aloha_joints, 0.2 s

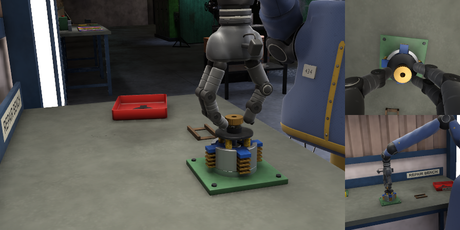R joints 145 -13 -131 87 -33 54 -148, 701 273 124, 1 0 -100, 98 -21 1, 41, tips 0 -33 176, 15 31 178, -15 30 178. Torso joints 465. Base. Camera 1172 902 347, -45 -85 -27, -88 48 -4
[2.527, -0.234, -2.292, 1.517, -0.572, 0.950, -2.586, 0.27, 0.000, -0.033, 0.176, 0.015, 0.031, 0.178, -0.015, 0.030, 0.178, 0.465, 0.000, 0.000, 0.000]

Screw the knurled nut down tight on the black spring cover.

[2.532, -0.236, -2.298, 1.521, -0.558, 0.947, -2.657, 0.27, 0.000, -0.033, 0.176, 0.015, 0.031, 0.178, -0.015, 0.030, 0.178, 0.466, 0.000, 0.000, 0.000]
